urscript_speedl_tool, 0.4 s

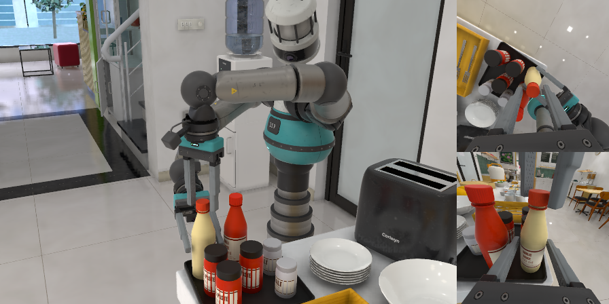R -51 496 820, 26 34 -90, -96 0 -27, 58. L -51 399 819, 1 100 0, -85 0 52, 44. Camera 575, 0 34 94, 100 0 0

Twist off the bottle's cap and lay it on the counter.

speedl(in_tool([0.000, 0.000, 0.000, 0.00, 0.00, 0.00]), a=5) # right
rq_move(108) # right
speedl(in_tool([0.000, 0.000, 0.000, 0.00, 0.00, 0.00]), a=5) # left
rq_move(115) # left
